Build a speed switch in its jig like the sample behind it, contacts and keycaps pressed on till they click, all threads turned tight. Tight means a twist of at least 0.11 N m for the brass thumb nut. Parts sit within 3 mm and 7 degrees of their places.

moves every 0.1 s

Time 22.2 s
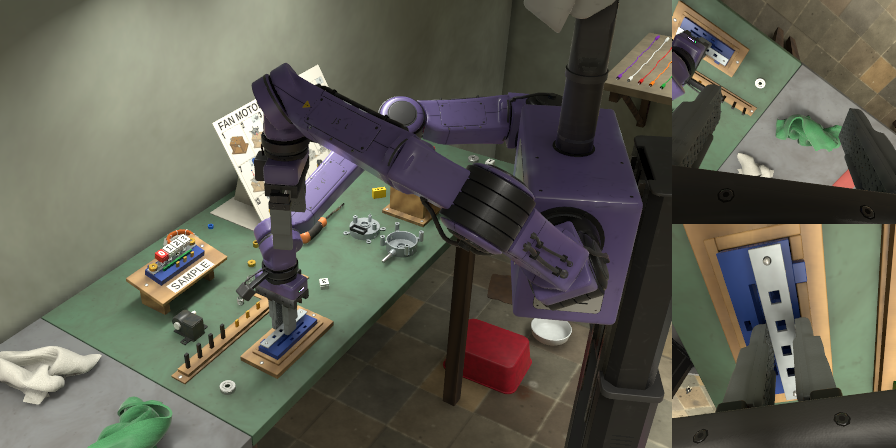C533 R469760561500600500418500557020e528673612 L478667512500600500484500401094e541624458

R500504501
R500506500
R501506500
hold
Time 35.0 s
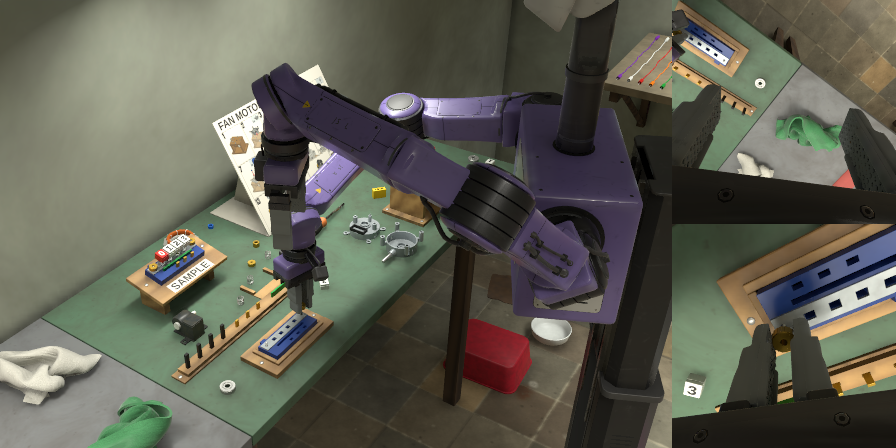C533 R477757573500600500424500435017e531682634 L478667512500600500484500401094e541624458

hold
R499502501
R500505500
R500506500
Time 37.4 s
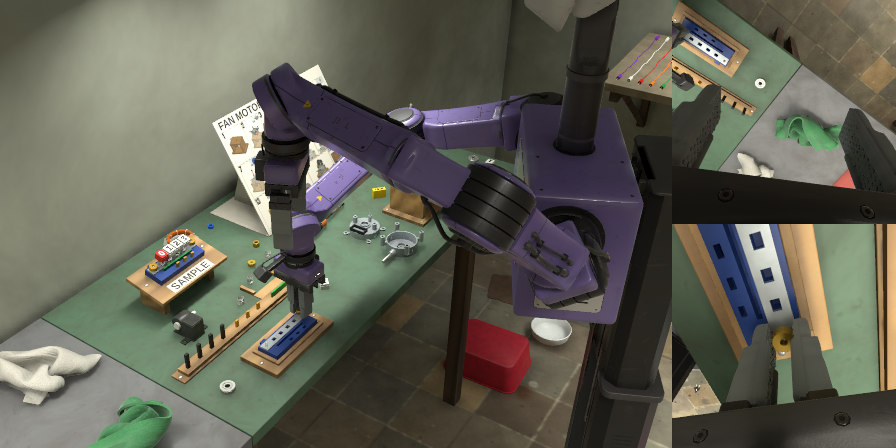C533 R477760573500600500430500571017e533690634 L478667512500600500484500401094e541624458

R499501500500573501500
R499500500500574500500
R499500501500574500500
R499500501500574500500
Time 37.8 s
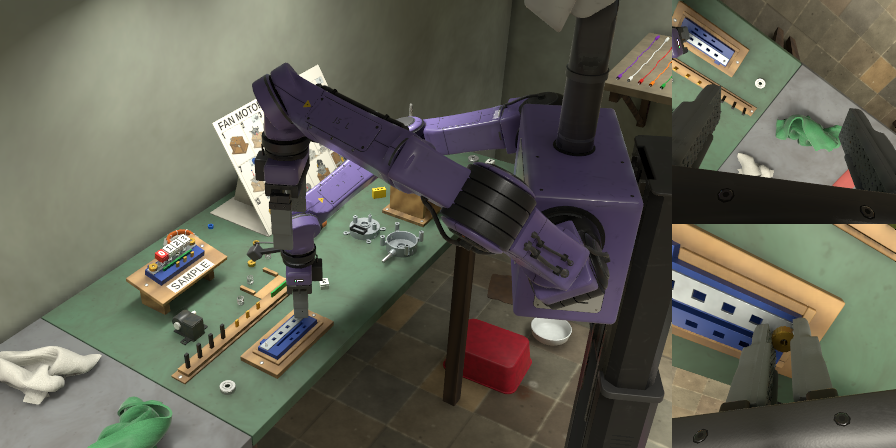C533 R477760573500600500497500600017e534695634 L478667512500600500484500401094e541624458

R499500501500573501500
R499501501500573501500e505517497
R499500501500573500500
R499501500500573500500
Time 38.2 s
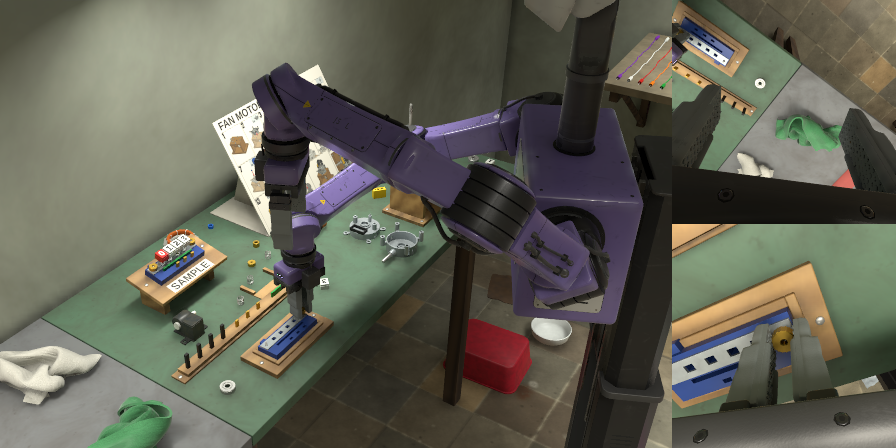C533 R477760573500600500581500559017e536700634 L478667512500600500484500401094e541624458

R499501500500573500500
R499501500500574500500
R499500501500574500500
R499500501500574500500e507519493
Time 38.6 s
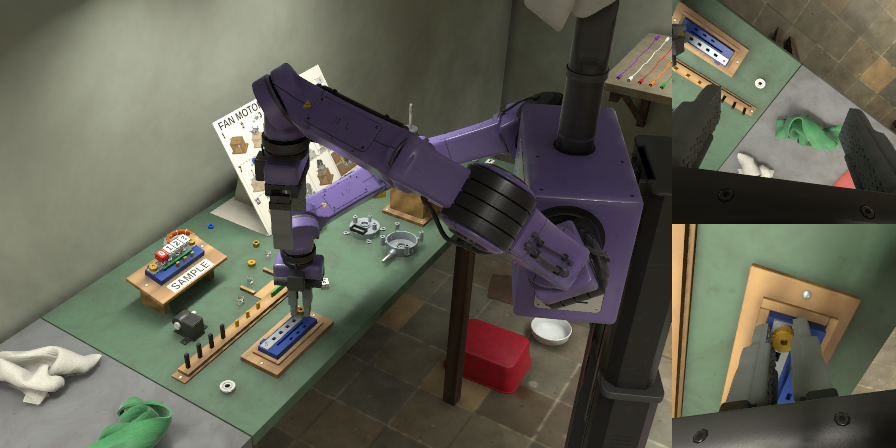C533 R477760573500600500597500477017e537705632 L478667512500600500484500401094e541624458

R500500501500569500500
R500500501500549501500
R500500501500526501500
hold
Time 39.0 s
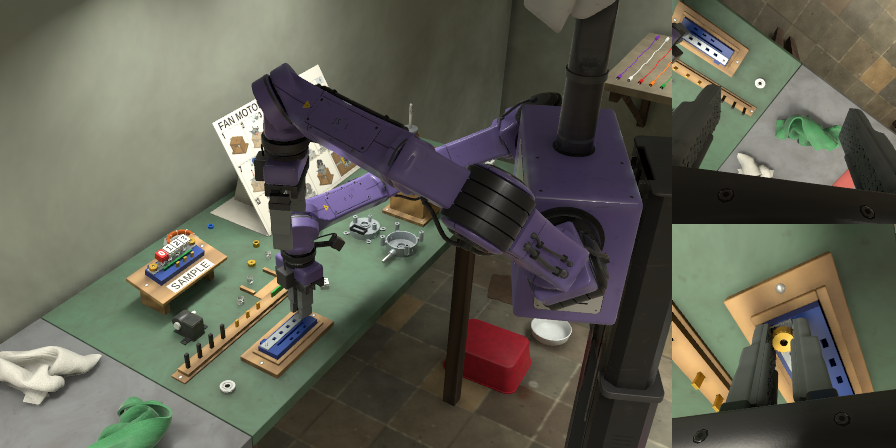C533 R477760573500600500564500424017e539710630 L478667512500600500484500401094e541624458

R499500500500502500500
hold
hold
R499500500500476500510
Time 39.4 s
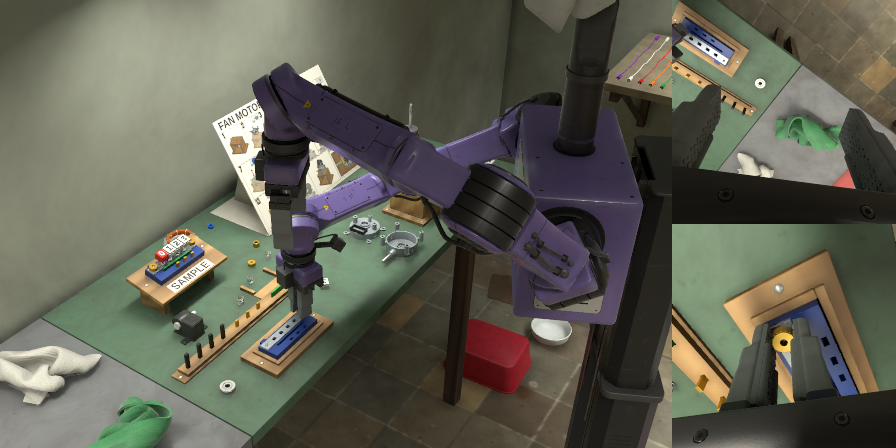C533 R477760573500600500563500422017e539710630 L478667512500600500484500401094e541624458

R499500500500452500508
R500500500500434500500
R501500500500429500500
R501500500500429500500
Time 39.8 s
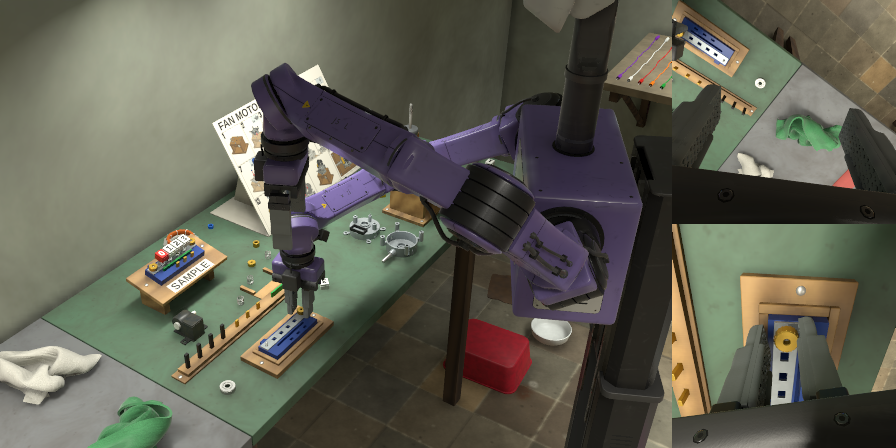C533 R477760573500600500597500474025e537706632 L478667512500600500484500401094e541624458

R500500500500428500500
R500500500500428500500
R500500500500428500500
R500499500500429500500e497488504
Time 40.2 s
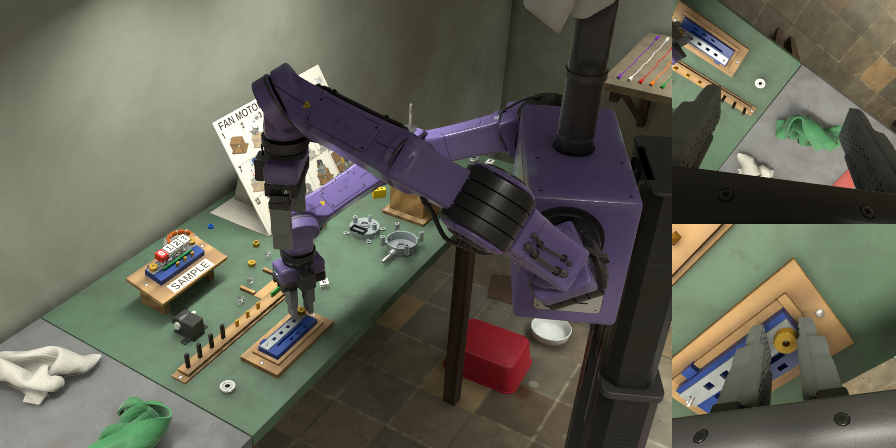C533 R477760573500600500589500546025e535700633 L478667512500600500484500401094e541624458

R500499500500429500500
R501499500500429500500
R500500500500428500500
R500500500500428500500
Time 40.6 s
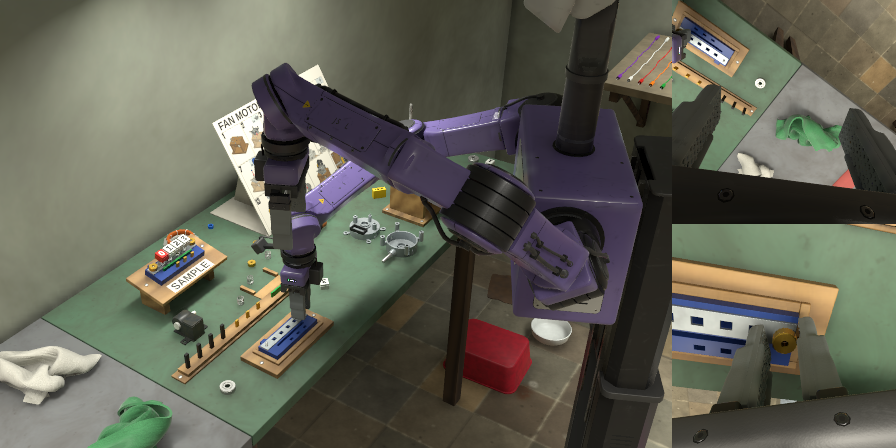C533 R477760573500600500515500599025e534695634 L478667512500600500484500401094e541624458

R500500500500428500500
R500499500499429500500
R500499500500429500500
R500500500500429500500e498490500
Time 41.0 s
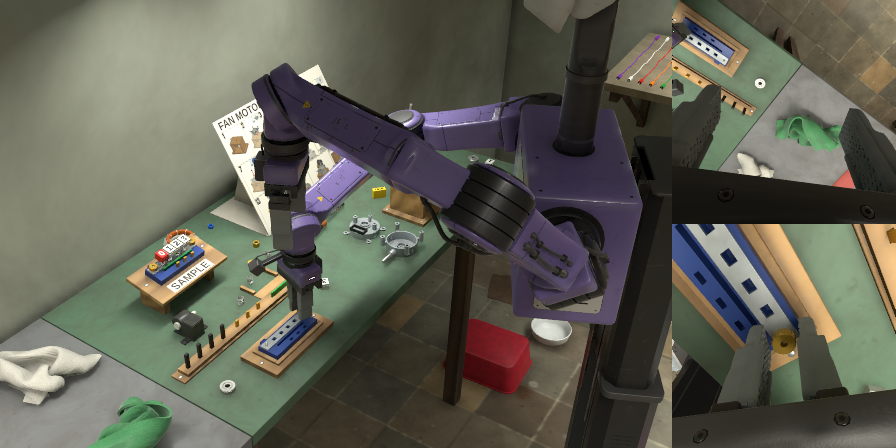C533 R477760573500600500436500577025e533690635 L478667512500600500484500401094e541624458

R500500500500428500500
R500500500500428500500
R500500500500428500500
R500500500500428500500
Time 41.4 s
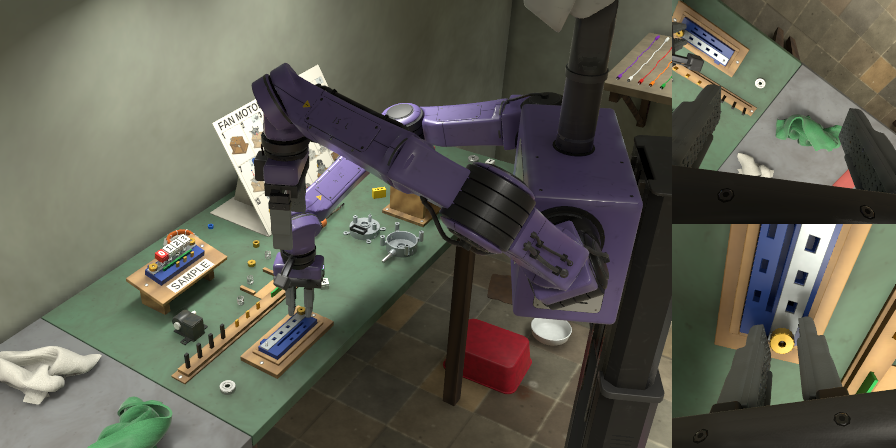C533 R477760573499600500400499504025e532687634 L478667512500600500484500401094e541624458

R500499500500428500500
R501499500500429500500e497492497
R501500500500429500500
R501500500500429500500
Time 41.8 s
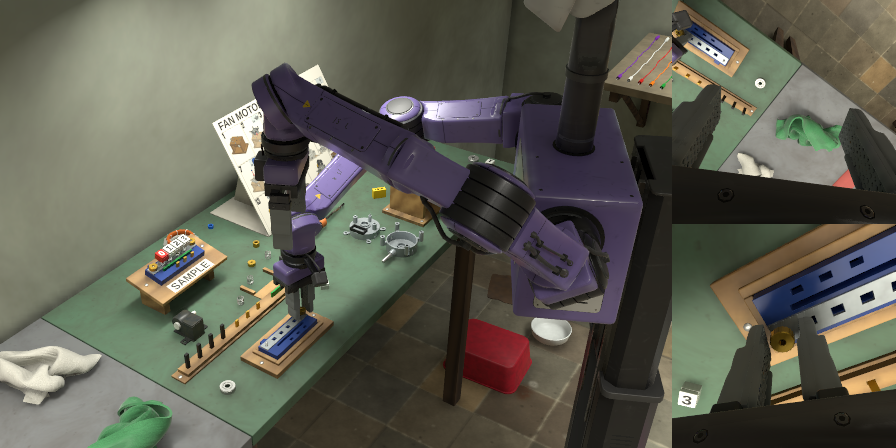C533 R477760573500600500430499428025e531683634 L478667512500600500484500401094e541624458

R500500501500432500500
R500500500500451500500
R500500500500478500476
R500499500500517500500
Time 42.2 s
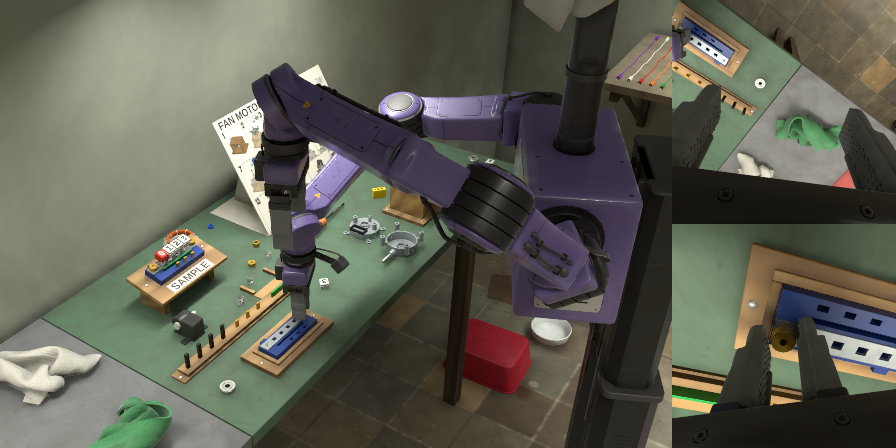C533 R477760573500600499485499401025e531681633 L478667512500600500484500401094e541624458

R500500500500548500500
R500500501500568499500e501511501
R500500500500574500500
R500500500500576500500
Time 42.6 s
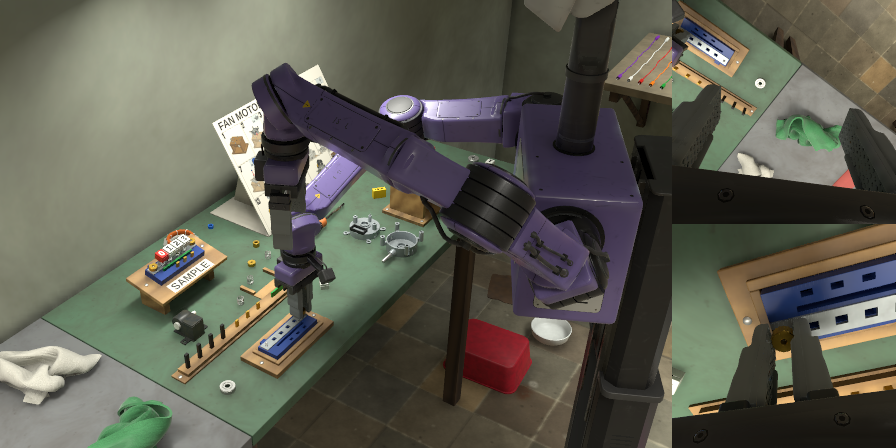C533 R477760573500600500429500430017e531683634 L478667512500600500484500401094e541624458

R500500500500576500500
R500499500500577500500
R500500500500577500500e503514501
R500499500500577500500
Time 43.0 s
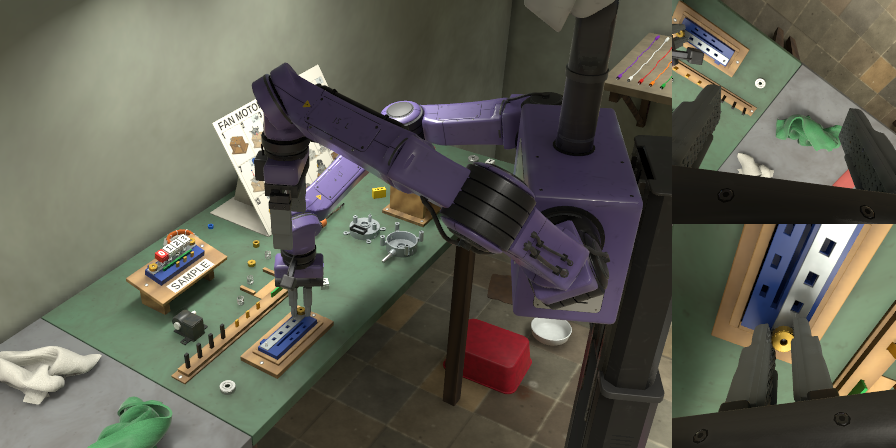C533 R477760573500600500400500501017e532687634 L478667512500600500484500401094e541624458

R499500500500576500500
R499500500500576500500
R499500500500576500500
R499500500500577501500
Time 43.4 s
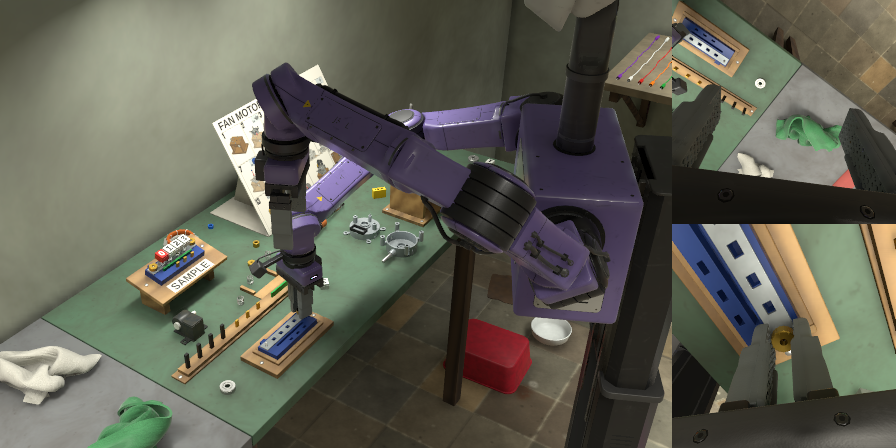C533 R477760573501600500447500585017e533691634 L478667512500600500484500401094e541624458

R499500500500577501500e504516500
R499500500500577501500
R499500501500576500500
R499500501500576500500
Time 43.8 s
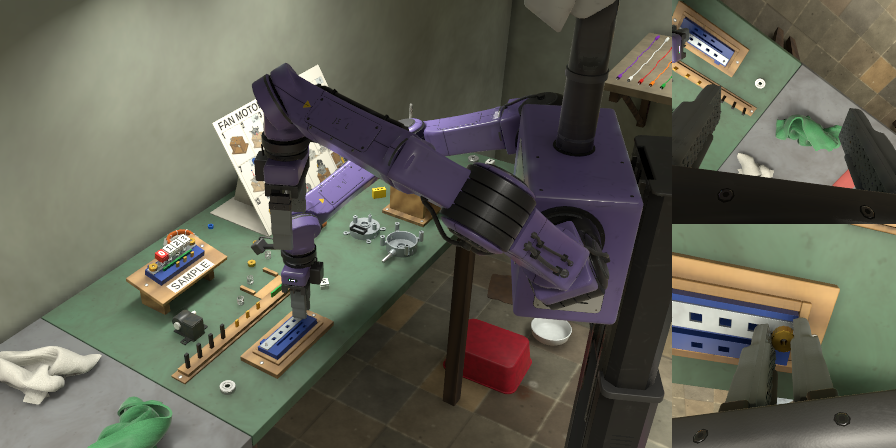C533 R477760573500600500523500597017e534696634 L478667512500600500484500401094e541624458

R499500501500576500500e505517497
R499500500500576500500
R499500500500576500500
R500500500500577500500
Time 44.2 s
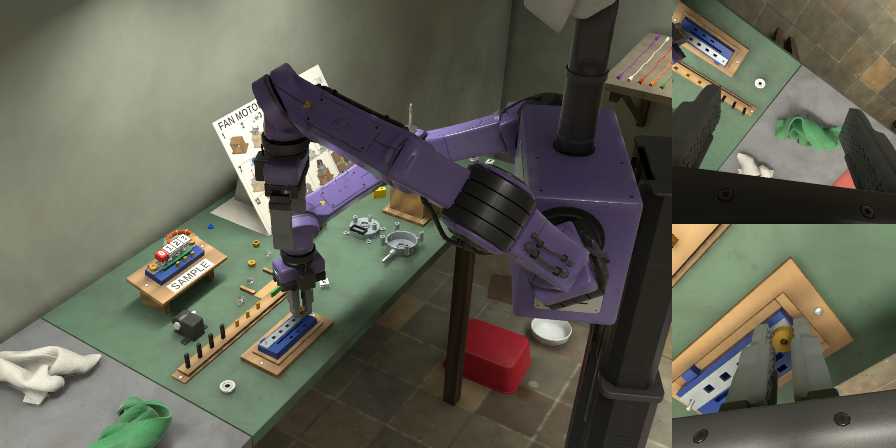C533 R477760573500600500594500533017e536702633 L478667512500600500484500401094e541624458

R500500500500577500500
R500500500500577500500
R500500500500576500500e508519492
R500500501500576500500
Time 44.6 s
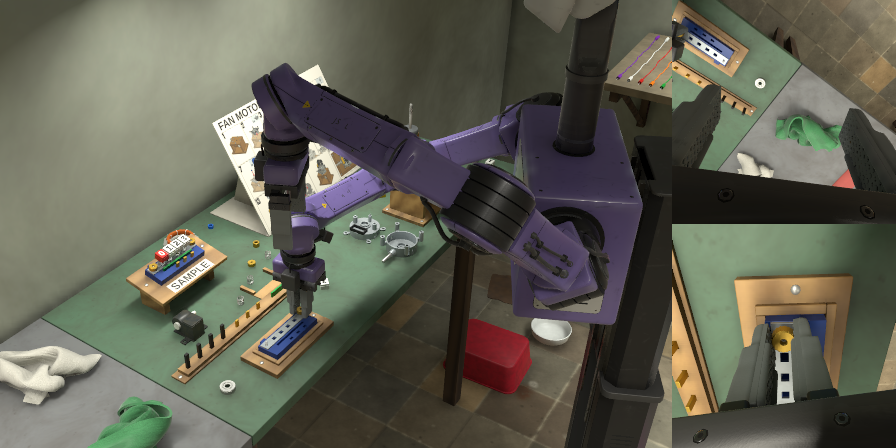C533 R477760573500600500584500446017e538707631 L478667512500600500484500401094e541624458

R500500500500572500500
R500500500500552500500
hold
hold
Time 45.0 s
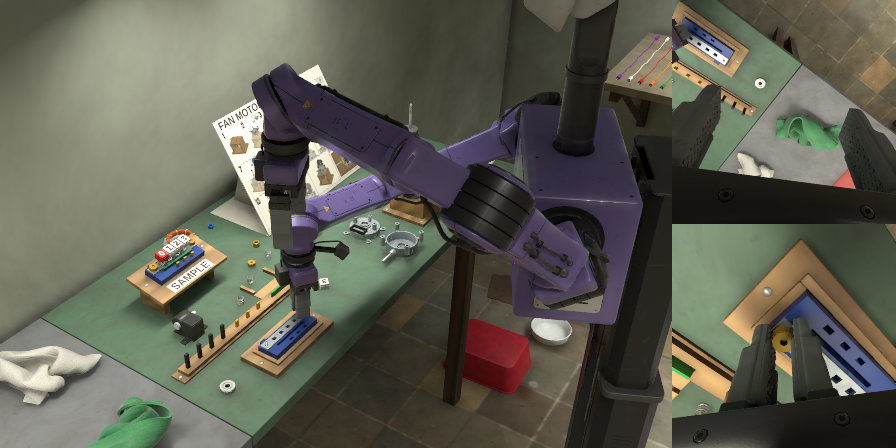C533 R477760573500600500533500406017e540712629 L478667512500600500484500401094e541624458

hold
R500500500500500500500
R500500500500496500510
R500500500500475500507
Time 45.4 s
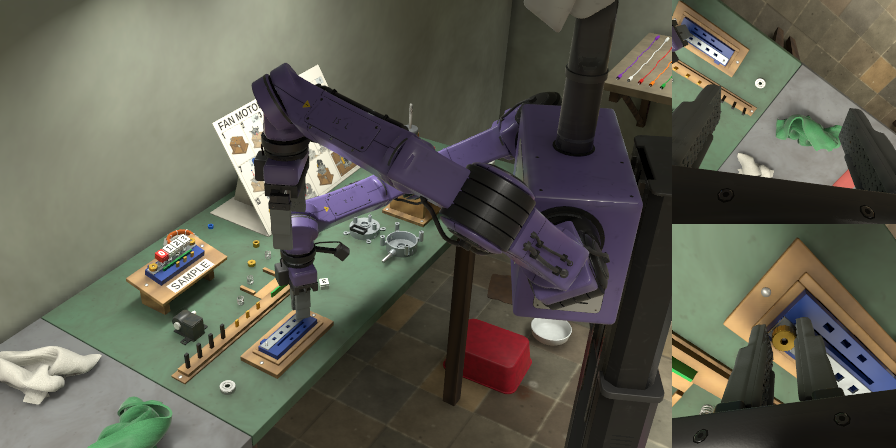C533 R477760573500600500533500406027e540712629 L478667512500600500484500401094e541624458

R500500500500451500500
R500499500500433500500
R500499500500427500500
R500499501500425500500
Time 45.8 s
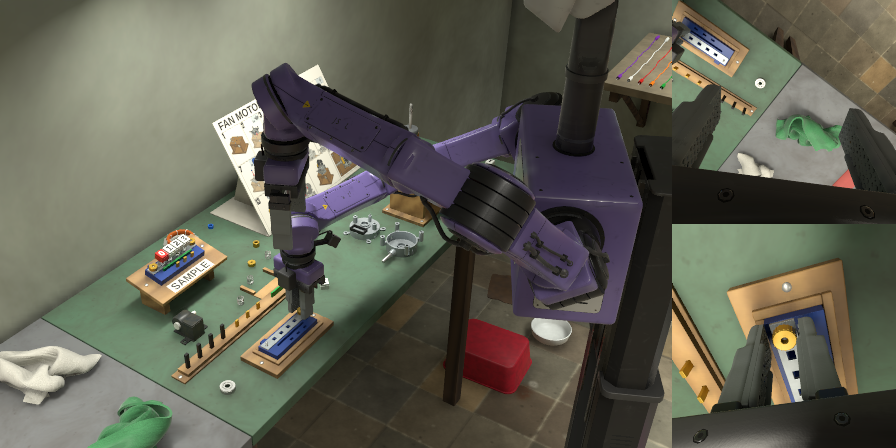C533 R477760573500600500577500436024e538707631 L478667512500600500484500401094e541624458

R500500501500425500500
R500500500500424500500
R500500500500424500500e496486505
R500500500500424500500
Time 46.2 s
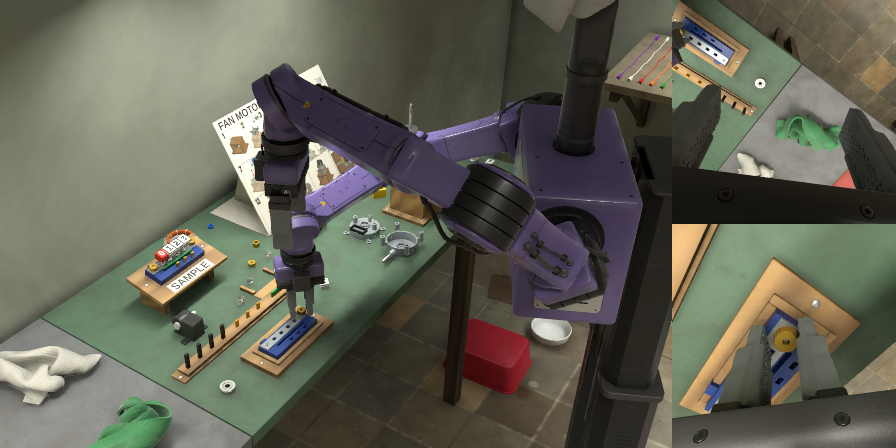C533 R477760573500600500598500519024e536701633 L478667512500600500484500401094e541624458

R500500500500424500500
R500500500500425500500
R500500500500425500500
R500499500499425500500
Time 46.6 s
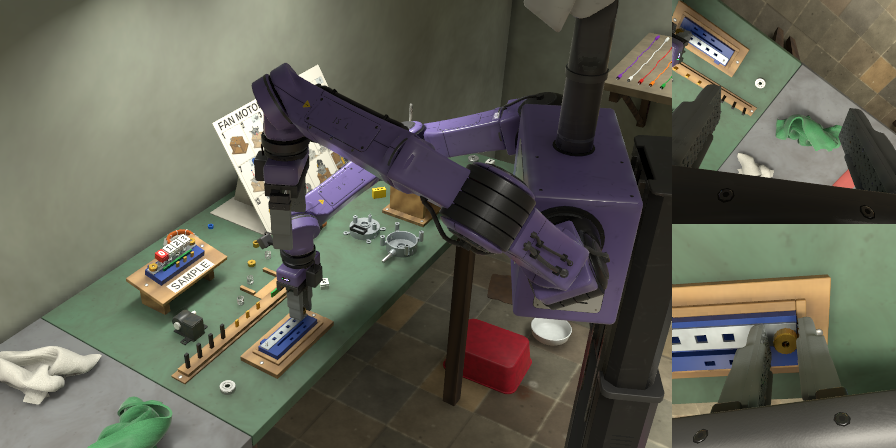C533 R477760573500600500537500593024e534696634 L478667512500600500484500401094e541624458

R500499500499424500500
R500499500500424500500e497488501
R501500500500424500500
R501500500500424500500
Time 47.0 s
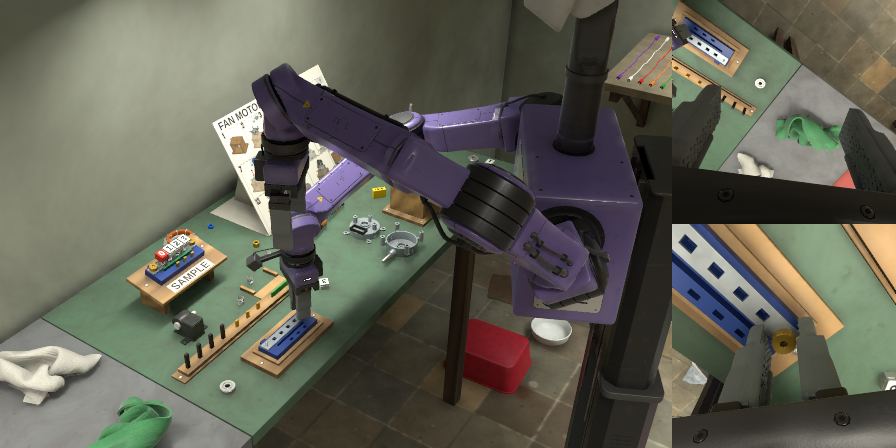C533 R477760573500600500451500587024e533692634 L478667512500600500484500401094e541624458

R500500500500424500500
R500500500500424500500
R500500500500425500500
R500500500500425500500
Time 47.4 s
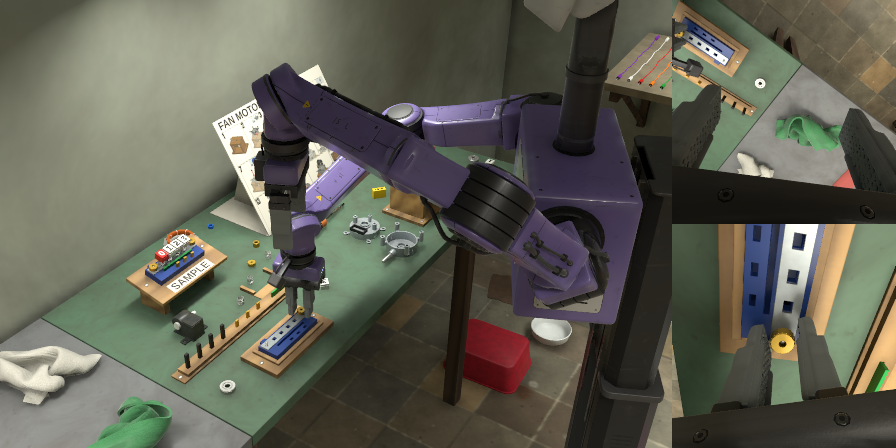C533 R477760573500600500404500528024e532687634 L478667512500600500484500401094e541624458

R500499500500424500500e498491499
R500499500500424500500
R500499500500424500500
R500500500500424500500
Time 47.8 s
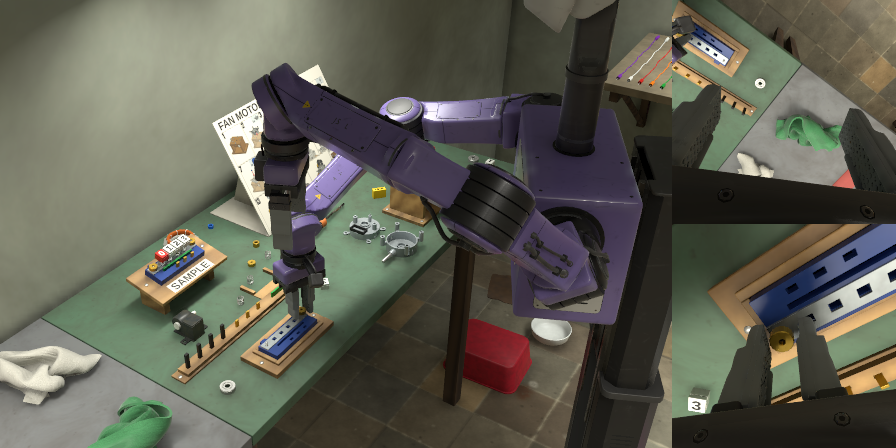C533 R477760573499600500418500443024e531683634 L478667512500600500484500401094e541624458

R500500500500428500500
R501500500500449499500
R500500501500477500476
R500500501500516500500
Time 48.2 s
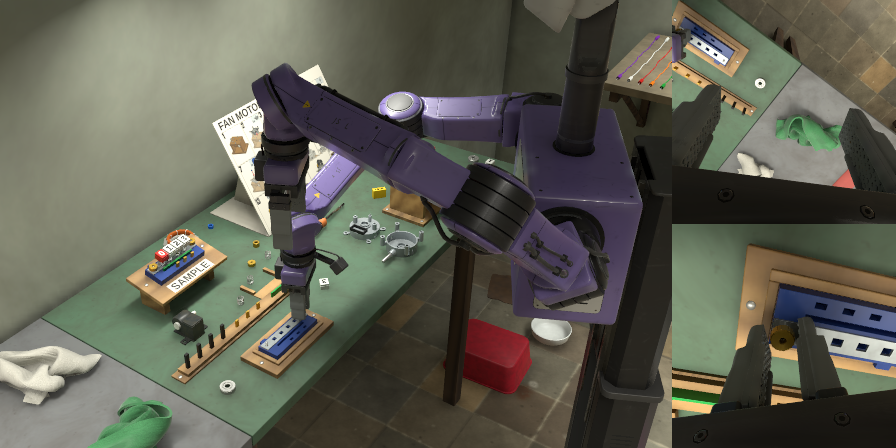C533 R477760573500600500480500402024e531680633 L478667512500600500484500401094e541624458

R500500501500547500500
R500500500500568499500e503511503
R500500500500575500500
R500500500500577500500
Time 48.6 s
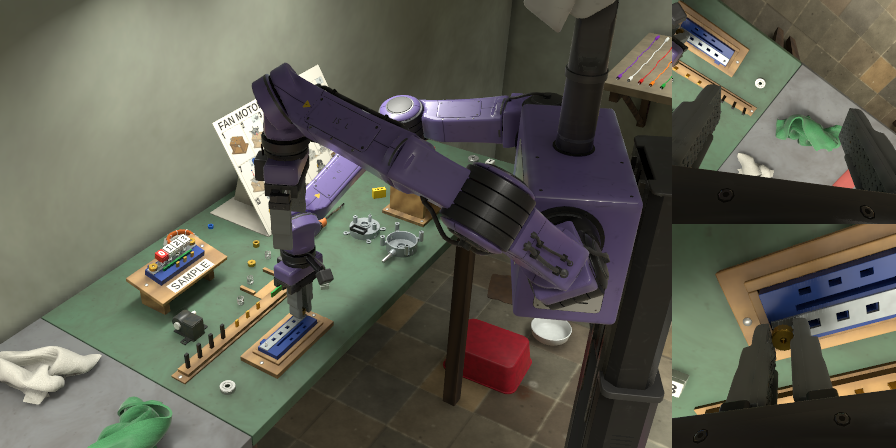C533 R477760573500600500426500433017e531683634 L478667512500600500484500401094e541624458

R500500500500576500500
R500500500500576500500
R500500499500576500500e503514501
R500500499500577500500
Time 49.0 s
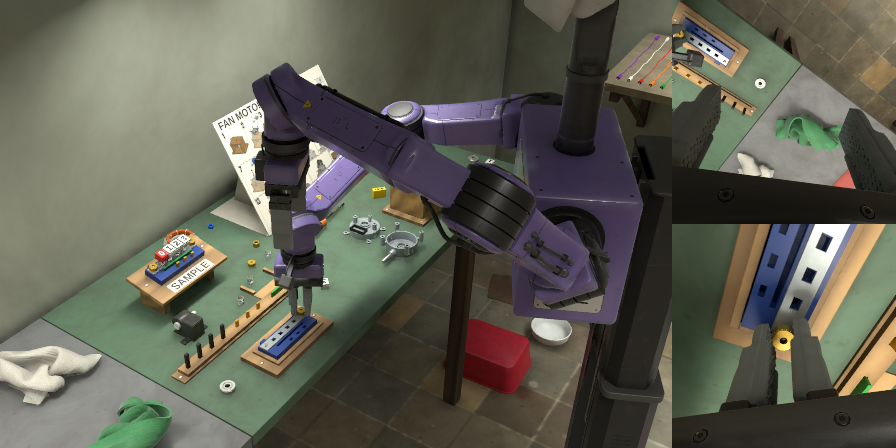C533 R477760573500600500400500505017e532687634 L478667512500600500484500401094e541624458

R499500499500577500500
R499500500500577500500
R499500500500576501500
R498500500500576501500
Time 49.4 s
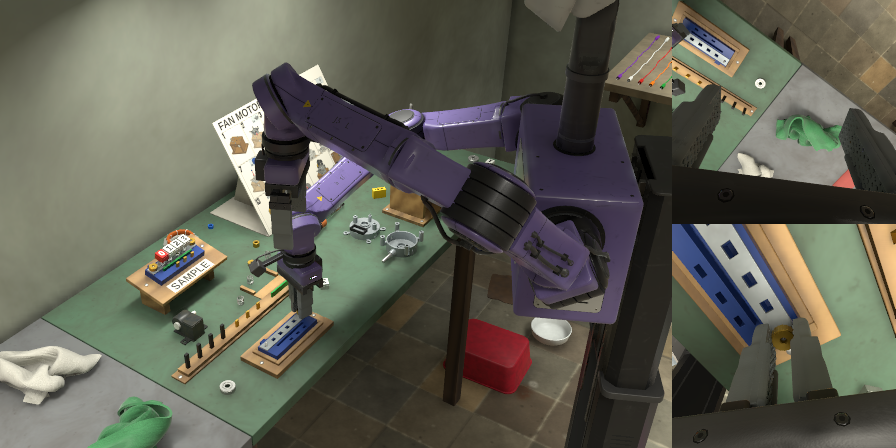C533 R478760573501600500451500587017e533691634 L479667512500600500484500401094e541624458

R498500500500576501500e504515500
R498500500500577500500
R498500500500577500500
R498500501500577500500
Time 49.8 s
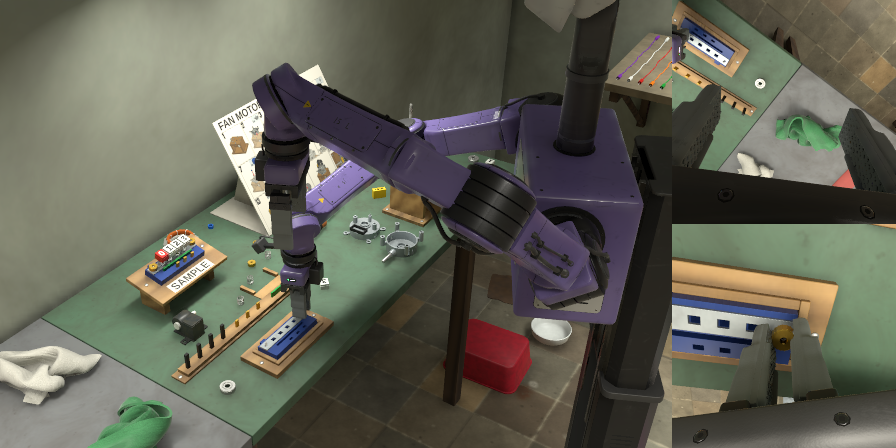C533 R477760573501600500538500593017e534696634 L478667512500600500484500401094e541624458

R499500501500576501500e505518497
R499500501501576501500
R499501501501576501500
R499501500500577500500
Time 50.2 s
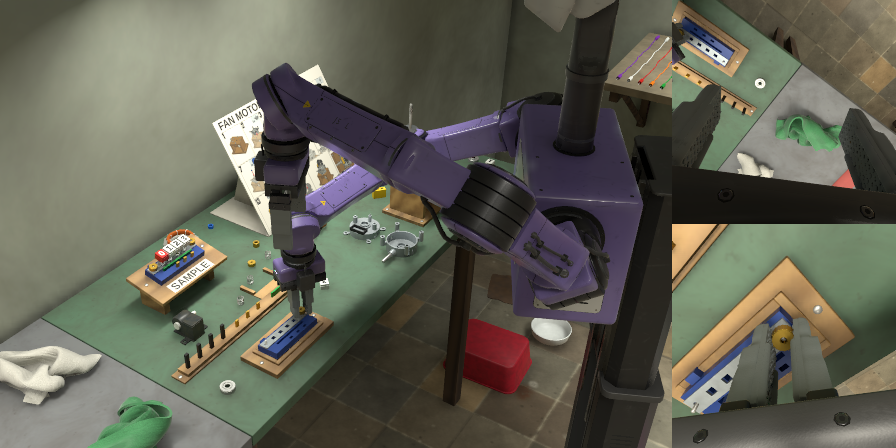C533 R477760573500600500596500529017e536702633 L478667512500600500484500401094e541624458

R499501500500577500500
R499500500499577500500
R499500501500576500500
R500500501500576500500e508519492
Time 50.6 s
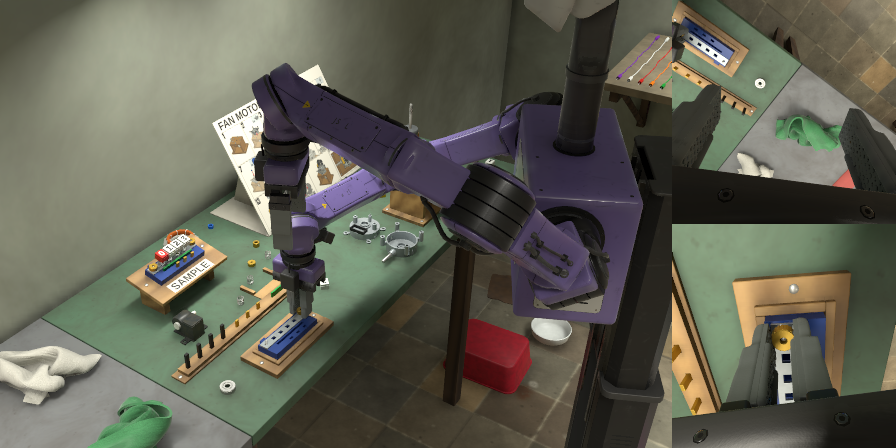C533 R477760573500600500588500452017e538707631 L478667512500600500484500401094e541624458

R500500501500572500500
R500500501500552500500
R500500500
R500500500500509500500
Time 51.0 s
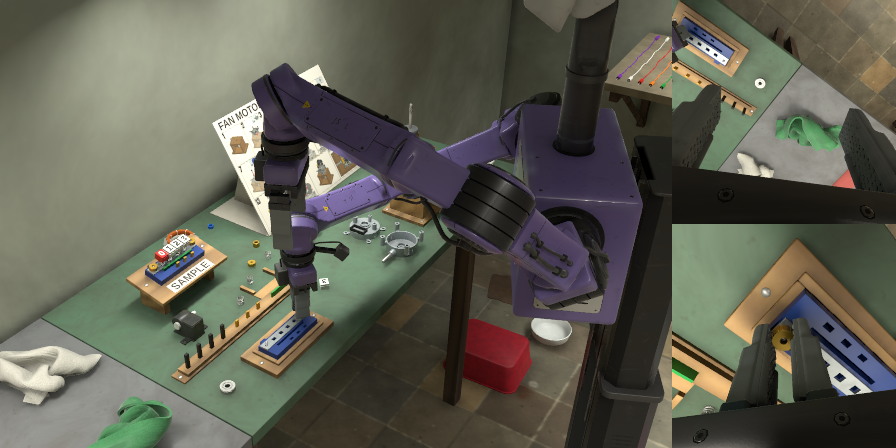C533 R477760573500600500529500404017e540712629 L478667512500600500484500401094e541624458

hold
hold
R500500500500475501510
R500500500500450501508
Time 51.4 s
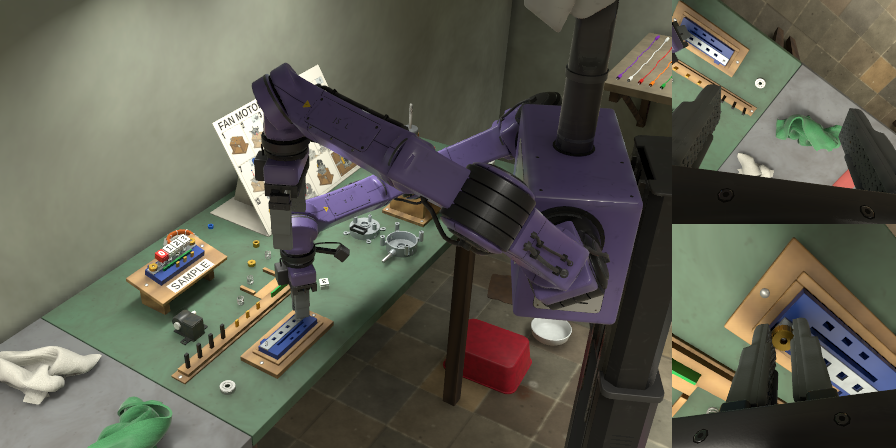C533 R477760573500600500528500404016e540711629 L478667512500600500484500401094e541624458

R500500500500430500500
R500499500500425500500
R500499500500424500500
R500499500500424500500
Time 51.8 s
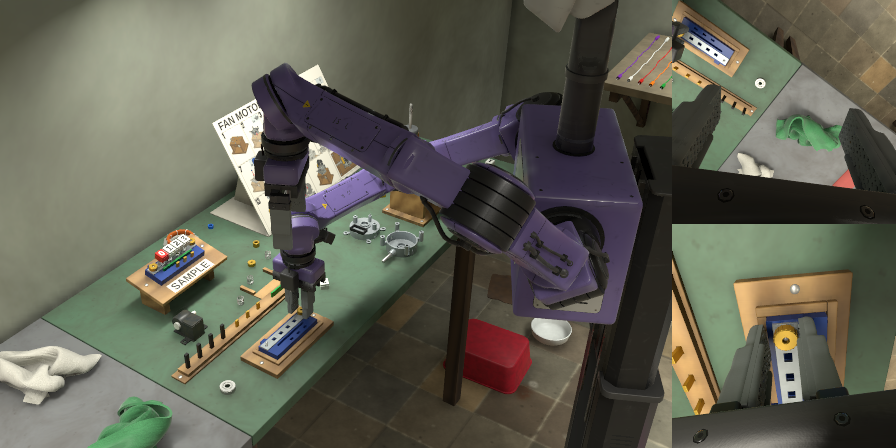C533 R477760573500600500587500451025e537706632 L478667512500600500484500401094e541624458

R500500500500424500500
R500500501500424500500
R500500500500423500500e496486504
R500500500500423500500
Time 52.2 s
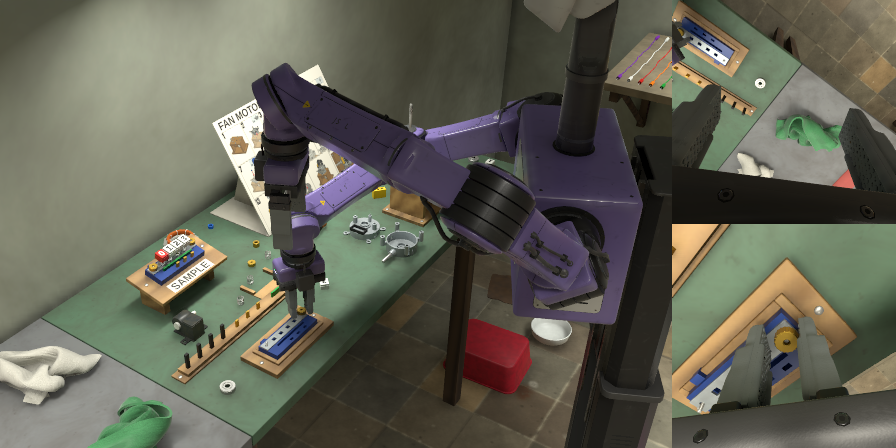C533 R477760573500600500588500547025e535700634 L478667512500600500484500401094e541624458

R500500499500423500500
R501500500500424500500
R500499500500424500500
R500499501500424500500
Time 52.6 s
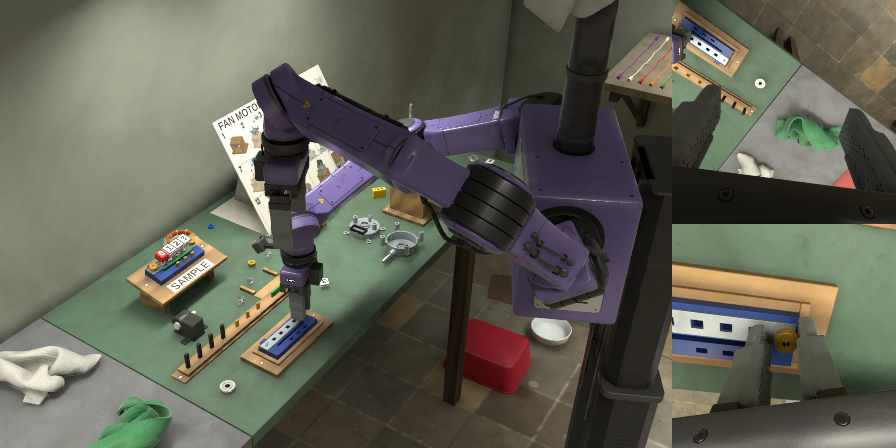C533 R477760573500600500518500598025e534695634 L478667512500600500484500401094e541624458

R500500500500424500500e497488501
R500500500500424500500
R500500500500424500500
R500499500500424500500
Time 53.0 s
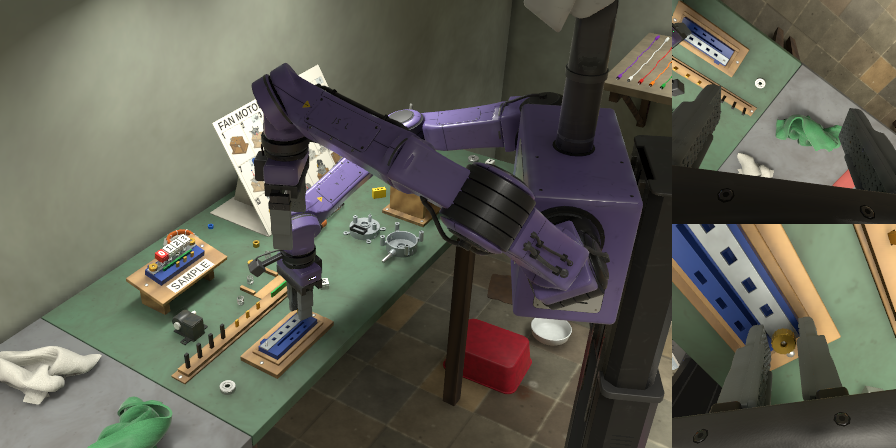C533 R477760573500600500435500576025e533690634 L478667512500600500484500401094e541624458

R501499500500424500500
R501499500500423500500
R500500500500423500500e498491499
R500500500500423500500
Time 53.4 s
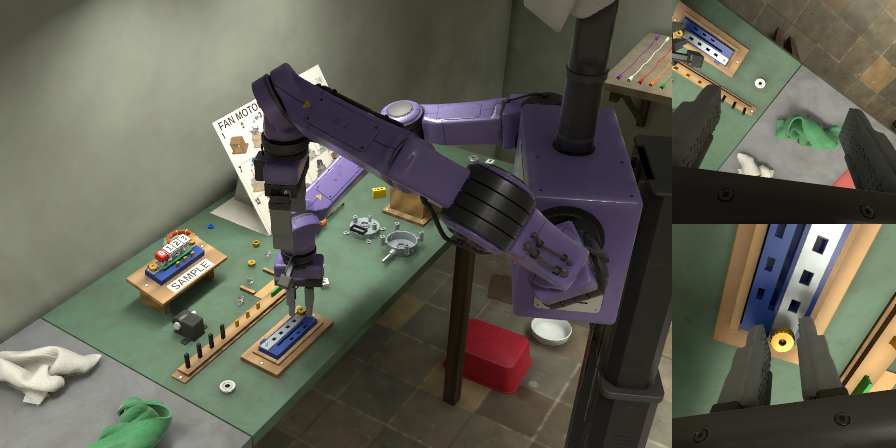C533 R477760573499600500400499507025e532685634 L478667512500600500484500401094e541624458

R500500500500424499500
R500499500500424500500
R500500500500424500500
R500500500500428500500
